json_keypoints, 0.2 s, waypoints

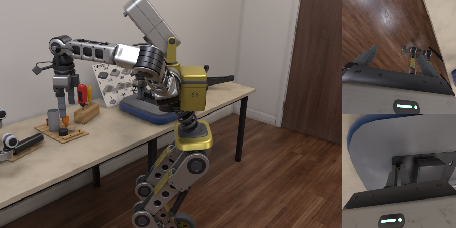R 203 -719 742, -1 0 -100, -57 -82 0, 9. L 389 381 1087, 0 0 -100, 0 -100 0, 110. Base. Camera 75 1511 1528, -3 -93 -38, -100 2 2
{"right": {"points": [203.8, -719.9, 862.1, 211.5, -707.2, 742.2, 194.6, -731.4, 742.1]}, "left": {"points": [388.4, 381.5, 1207.2, 388.7, 316.5, 1087.2, 388.5, 446.5, 1087.2]}, "base": [0.0, 0.0, 0.000]}

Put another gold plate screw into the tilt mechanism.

{"right": {"points": [203.5, -719.4, 859.3, 208.2, -710.4, 739.3, 196.6, -727.0, 739.3]}, "left": {"points": [388.8, 381.2, 1206.4, 389.1, 316.2, 1086.4, 388.8, 446.2, 1086.4]}, "base": [0.0, -0.2, -0.001]}
